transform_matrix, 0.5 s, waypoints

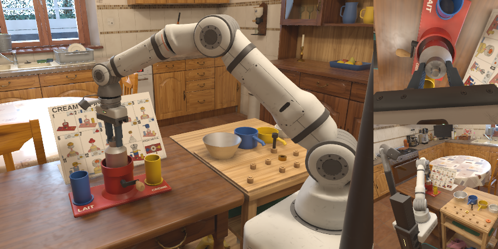R 633 296 197, -1 0 -100, 99 16 -1, 38. Base. Camera -256 676 582, 75 -57 -33, -61 -79 -3
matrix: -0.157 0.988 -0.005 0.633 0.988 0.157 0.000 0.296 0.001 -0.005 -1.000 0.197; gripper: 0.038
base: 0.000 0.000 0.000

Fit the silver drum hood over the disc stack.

matrix: -0.157 0.988 -0.007 0.633 0.988 0.157 0.000 0.296 0.001 -0.007 -1.000 0.196; gripper: 0.048
